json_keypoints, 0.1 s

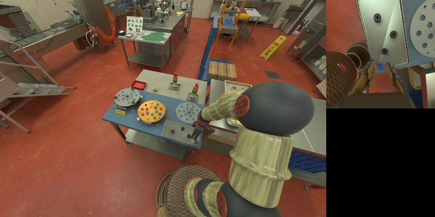R 403 -67 964, 1 1 -100, 87 -50 1, 36. Camera 50 189 1765, 62 -2 -79, -2 -100 0
{"arm": {"points": [401.7, -68.1, 1084.2, 379.0, -53.1, 964.0, 427.6, -81.2, 964.4]}}

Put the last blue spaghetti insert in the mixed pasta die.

{"arm": {"points": [385.4, -95.4, 1063.9, 362.1, -81.8, 943.6, 410.7, -109.9, 944.2]}}
